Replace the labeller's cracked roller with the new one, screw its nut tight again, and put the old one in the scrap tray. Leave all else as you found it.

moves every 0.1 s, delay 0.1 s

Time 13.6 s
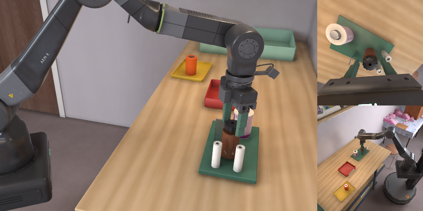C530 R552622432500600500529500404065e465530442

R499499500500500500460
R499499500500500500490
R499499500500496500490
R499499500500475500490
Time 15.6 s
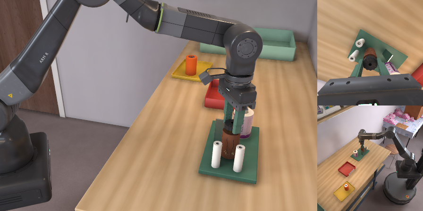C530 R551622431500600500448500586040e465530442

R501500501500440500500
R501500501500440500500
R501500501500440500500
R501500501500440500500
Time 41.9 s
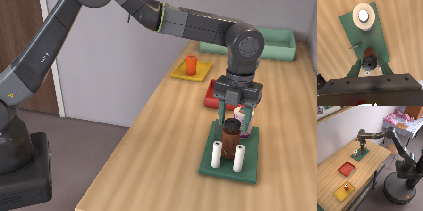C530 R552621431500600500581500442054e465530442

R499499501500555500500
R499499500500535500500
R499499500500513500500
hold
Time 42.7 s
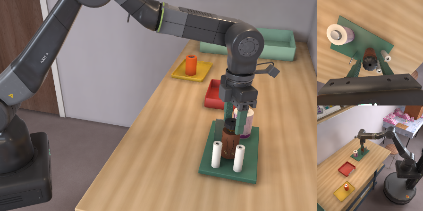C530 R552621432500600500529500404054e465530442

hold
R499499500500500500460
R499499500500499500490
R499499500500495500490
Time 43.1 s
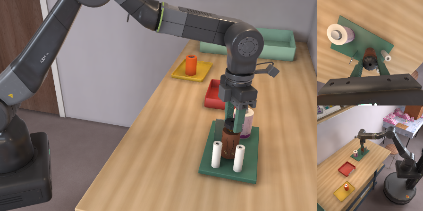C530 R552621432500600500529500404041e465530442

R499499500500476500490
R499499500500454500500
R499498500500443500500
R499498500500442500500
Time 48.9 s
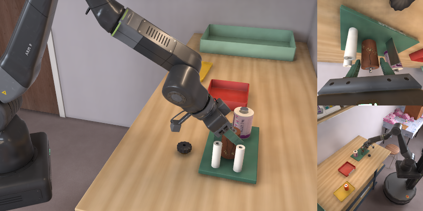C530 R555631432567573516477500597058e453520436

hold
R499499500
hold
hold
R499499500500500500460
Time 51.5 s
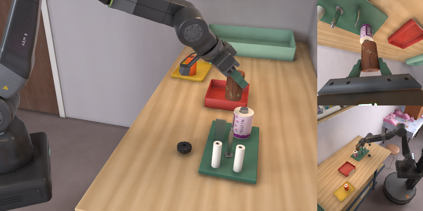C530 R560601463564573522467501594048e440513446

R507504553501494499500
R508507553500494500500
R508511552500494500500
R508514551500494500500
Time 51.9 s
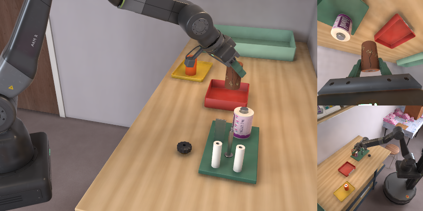C530 R564605489562573529457501590048e446518458

R507517549501494499500
R507520548501494499500
R507523547500494500500
R506524545500494500500
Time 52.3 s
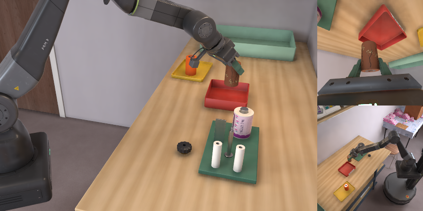C530 R567612507560573534450500587048e452524465

R505522541500495500500
R504517531500496500500
R503511521500497500500
R501504510
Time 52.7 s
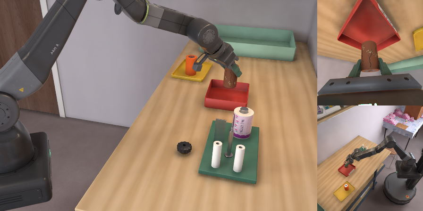C530 R570622524557573538444501583048e459534476

hold
R499498499
hold
R499499499
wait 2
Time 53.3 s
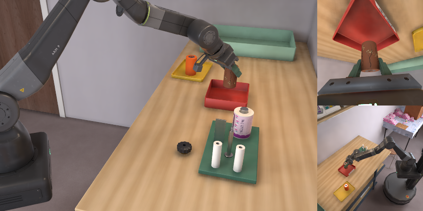C530 R570622525557573538444501583048e459535476

R499499498
hold
hold
hold
R500507500
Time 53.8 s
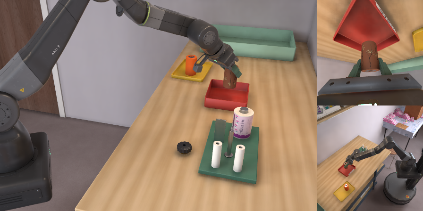C530 R570623525557573538444501583048e459535476

R500517500501500499500
R499523499
R499523499
R499519499
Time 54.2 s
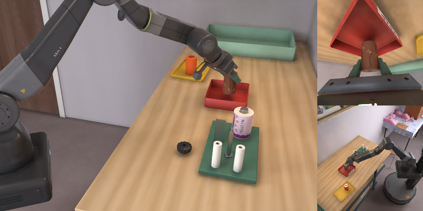C530 R570630525557572538444500583048e461537477

R499513499
hold
R499500499
hold
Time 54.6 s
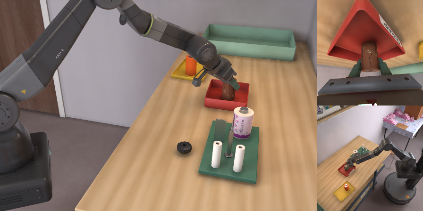C530 R570635525557573538444500583048e463540478

hold
hold
hold
R500499500
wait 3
R500499500500500500527
hold
hold
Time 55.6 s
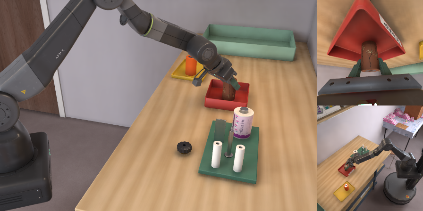C530 R570635525557573538444500583049e463540479

hold
hold
hold
R497494498
R494484496
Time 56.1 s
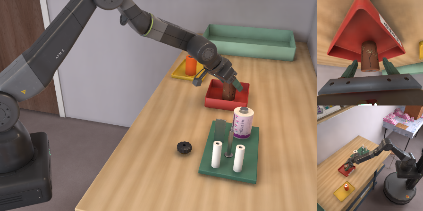C530 R570635525557573538444500583075e463540479

R491471494
R487459493
R481458502500498500500
R475467520500495500500
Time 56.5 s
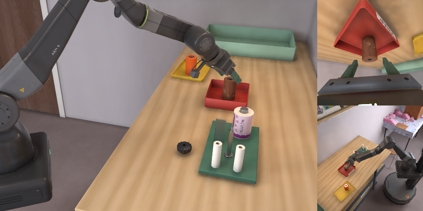C530 R567624523557572538444500583075e458533475

R471481536500493500500
R470490545500492500500
R470496548501492500500
R470502548501492500500
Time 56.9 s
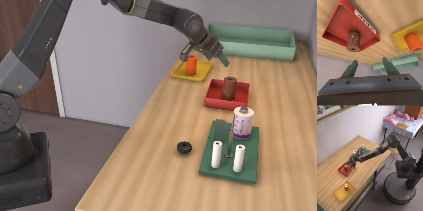C530 R555615536554572543437501577075e449527478

R470506547500492500500
R471507547500491500500
R471509546501491500500
R472511544501492500500
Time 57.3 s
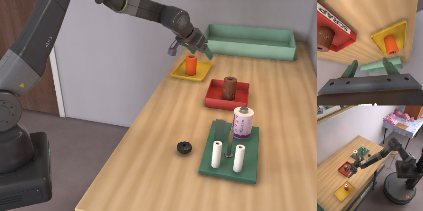C530 R541617560547572551426500568075e444530488

R476510537500493500500
R482506527500495500500
R488504515500497500500
R495501505
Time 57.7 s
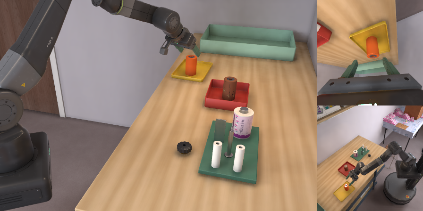C530 R531621574542572554421500561075e442533494

R499499500
hold
hold
R501505501
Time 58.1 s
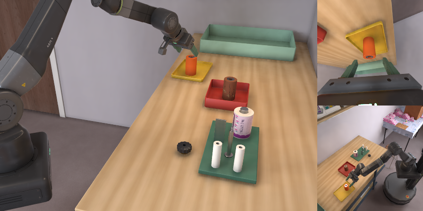C530 R531622575542572555421500561075e442533494

R504512503
R506517505
R508518507
R509517509
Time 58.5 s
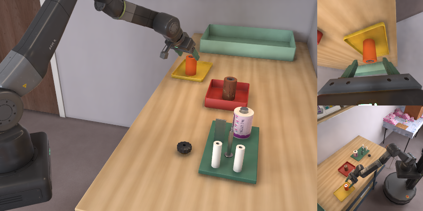C530 R533629578542572555420500561075e445538498

R509516510
R507513509
R505509507
R503504504
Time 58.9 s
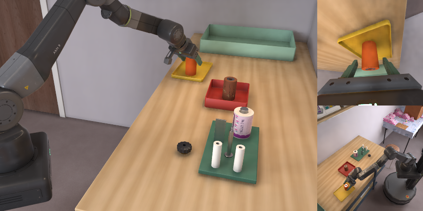C530 R537635582542572555421500561075e448544502

hold
hold
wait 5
R499498498501500500460
R499498498501500500460
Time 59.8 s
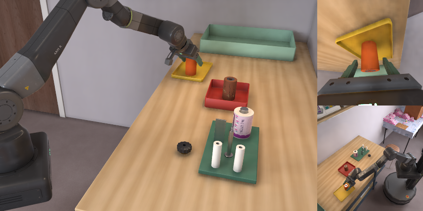C530 R537635583542572555420500561075e449545502

R500499499500500500460
hold
R499499499500500500460
R499499499500500500490
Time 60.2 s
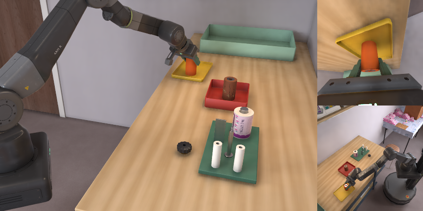C530 R537635583542572555420500561046e449545502

R499493499500500500490
R499483498500500500490
R501473490501501500500
R502468475501504500500
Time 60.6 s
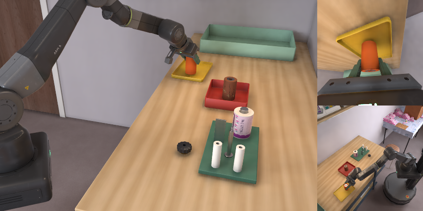C530 R537633582542572555420500561046e448544501

R504469461500505500500
R505473452500506500500
R506478449500507500500
R505479448500508500500
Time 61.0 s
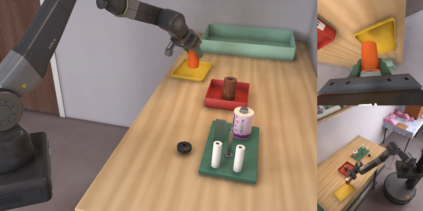C530 R539621568546572552425500566046e445533491

R505478448500507500500
R505478448500507500500
R506479447499507500500
R506480447499507500500
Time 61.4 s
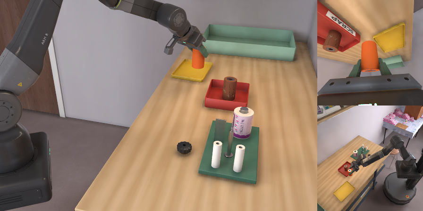C530 R542612546551572547432500574046e441523479

R505483447500507500500
R505486446500508500500
R506489445500508500500
R506491445500507500500
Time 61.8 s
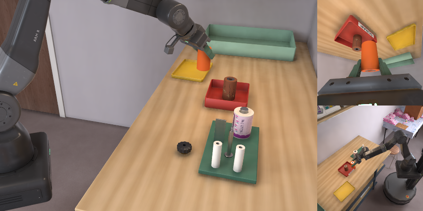C530 R545604520556572540442500581046e437515465

R505495445500507500500
R505497445500507500500
R505499445500507500500
R505499444500507500500
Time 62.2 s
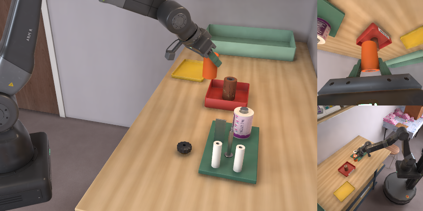C530 R547603499560572535449500586046e435512458

R505500444499507500500
R506499444499507500500
R506499445500508499500
R505499445500508499500
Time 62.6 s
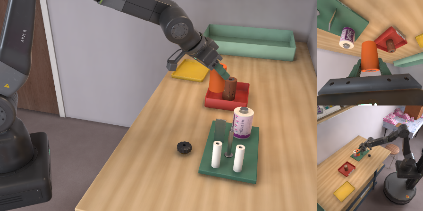C530 R551603472563572528460500592046e435510448

R504500445500507500500
R504500444500507500500
R505500446500507500500
R504501450499506500500
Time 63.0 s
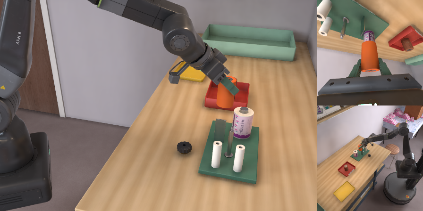C530 R553603451566572522469500595046e436510443

R503504460499505500500
R502507473500503500500
R501507486
R499503494
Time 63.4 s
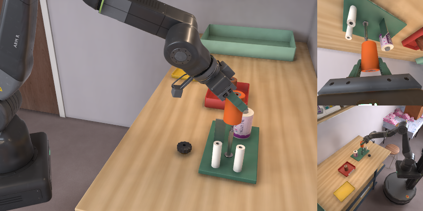C530 R555606433567572517475500597046e439512437

hold
hold
R499499501
hold
R499499501
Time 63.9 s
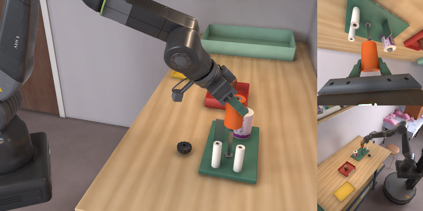C530 R555607432567572517476500597046e439512437

R499499502
hold
hold
hold
R498503500
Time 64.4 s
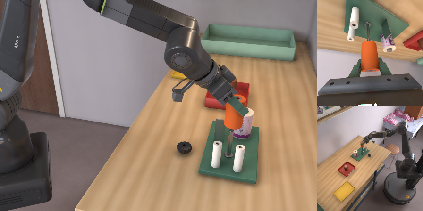C530 R555607432567572517476500597046e440512437

R497508500
R497510500500501500500
R498509501
R499510501
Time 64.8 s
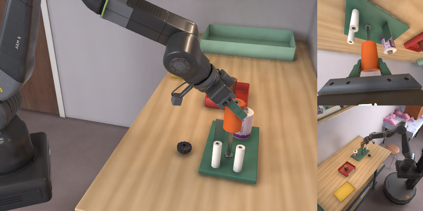C530 R555610432567572517476500597046e441513437

R499512500
R499516500
R499520500
R499522500
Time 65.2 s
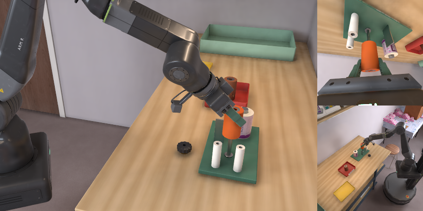C530 R555617432567572516476500597046e445515437

R499522500
R499521501
R498520501
R498516500
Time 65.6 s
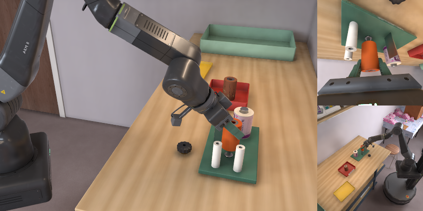C530 R555627432567572516476500597046e451519436

R499512500
R499505500
R499500500
hold
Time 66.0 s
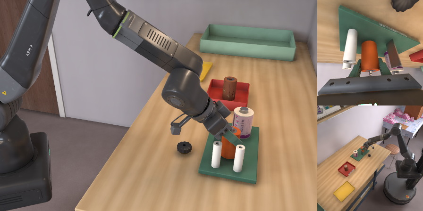C530 R555631432568572516476500597046e453520436

hold
R499501500500500500514
R499501500500500500511
hold
hold
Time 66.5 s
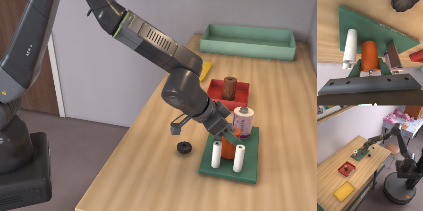C530 R555632432567572516476500597059e453520436

R496494500
R492485499
R483478499499500503500
R471477501498501508500
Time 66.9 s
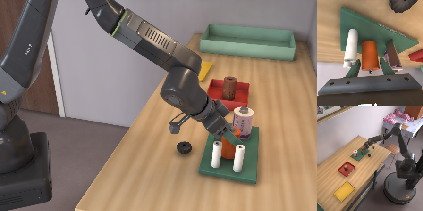C530 R553628432567572516476500597057e448517436

R463485507497501515500
R460500512496502521500
R460512513495503525500
R461516514495503526500
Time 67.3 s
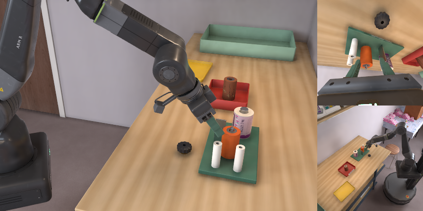C530 R537625435548587511479499598057e440512440

R463518513495503526500
R468519511495503526500
R477519508495502522500
R486517504497501516500
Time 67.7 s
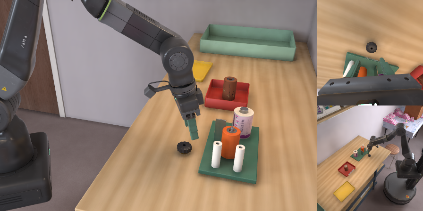C530 R523632440513599503484500599057e445515445

R493512501498501510500
hold
R499501501500500501500
hold
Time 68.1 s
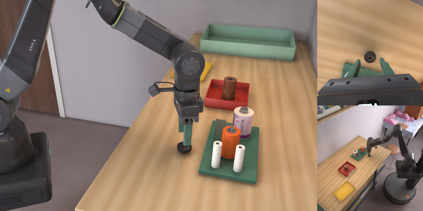C530 R521636440501600500485500599057e449518446

hold
R499506500
R499514500
R500518500
R500518500
